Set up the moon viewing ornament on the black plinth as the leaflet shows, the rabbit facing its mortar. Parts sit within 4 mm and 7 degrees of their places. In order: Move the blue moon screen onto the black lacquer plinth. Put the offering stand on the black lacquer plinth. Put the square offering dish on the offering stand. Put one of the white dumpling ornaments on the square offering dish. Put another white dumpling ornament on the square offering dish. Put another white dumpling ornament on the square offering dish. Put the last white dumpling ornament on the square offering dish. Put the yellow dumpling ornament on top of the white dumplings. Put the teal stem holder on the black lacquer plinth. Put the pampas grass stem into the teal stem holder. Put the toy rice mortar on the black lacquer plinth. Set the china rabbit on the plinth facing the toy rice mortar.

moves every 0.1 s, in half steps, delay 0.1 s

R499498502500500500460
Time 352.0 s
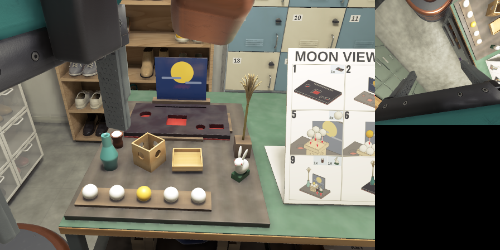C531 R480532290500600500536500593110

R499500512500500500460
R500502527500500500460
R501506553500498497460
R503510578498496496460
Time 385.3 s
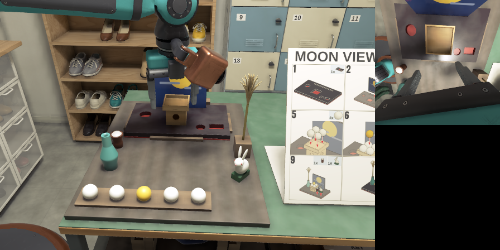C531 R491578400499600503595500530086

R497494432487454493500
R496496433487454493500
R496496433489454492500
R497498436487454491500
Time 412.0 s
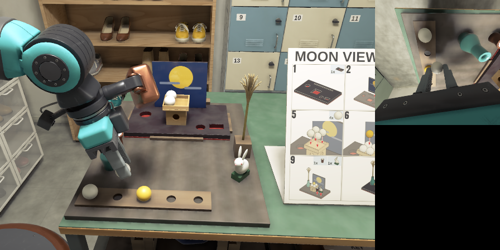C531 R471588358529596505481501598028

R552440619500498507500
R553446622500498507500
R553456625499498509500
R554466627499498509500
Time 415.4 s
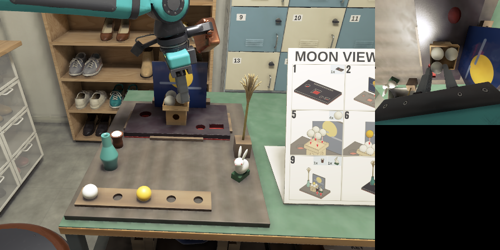C531 R497580415517599504478500598028

R497508498
R497506498
hold
R498500499
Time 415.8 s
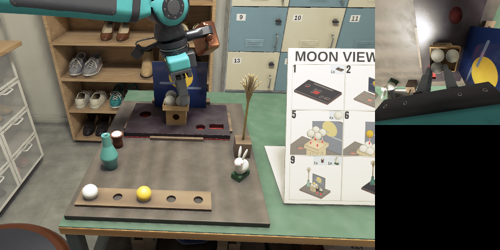C531 R497582415517599504478500598028

hold
hold
R498498499500500500510
R498496499500500500506
hold
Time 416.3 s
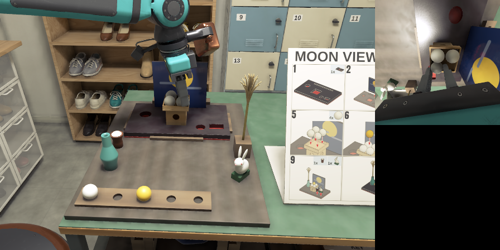C531 R497582415517599504478500598028

hold
hold
hold
R496482499
R497470498
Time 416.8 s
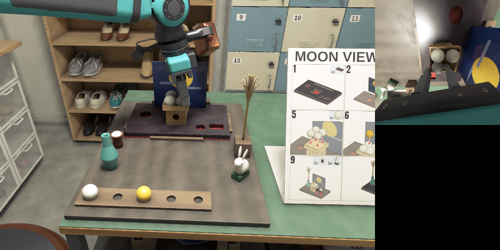C531 R497582415516599504478500598034

R492462487
R489470470
R480482442501500498500
R472494416501500496500
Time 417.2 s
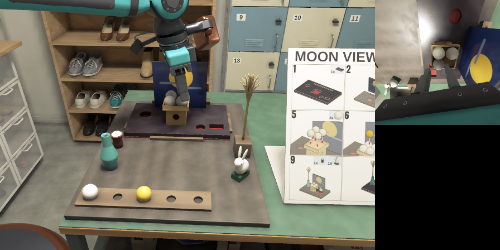C531 R497577412517599504478500598034

R464504393
R457508378502500494500
R453514373502502494500
R446516373500502493500
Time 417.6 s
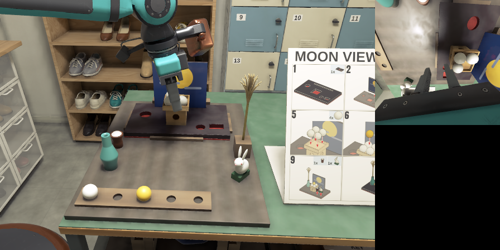C531 R491578395519598505478500598034

R437518376500502493500
R428518381500502493500
R416518388500502493500
R407518396500502493500
